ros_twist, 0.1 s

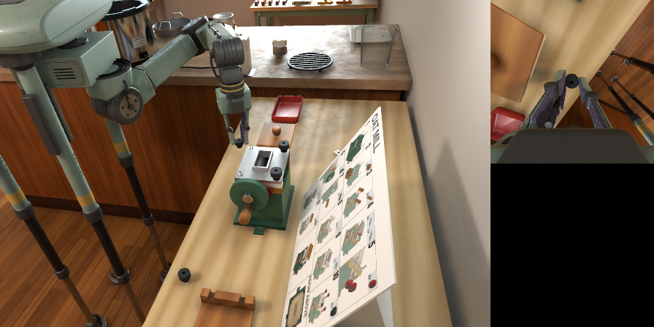R 573 -33 76, 0 0 -100, -92 -38 0, 23. Base. Camera 750 -908 645, -15 79 -60, 99 12 -9

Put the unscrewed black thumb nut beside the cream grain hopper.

twist: {linear: {x: -0.001, y: 0.000, z: -0.079}, angular: {x: 0.00, y: 0.00, z: -0.04}}
gripper: {position: 0.014}
cmd_vel: {linear: {x: 0.000, y: 0.000}, angular: {z: 0.00}}
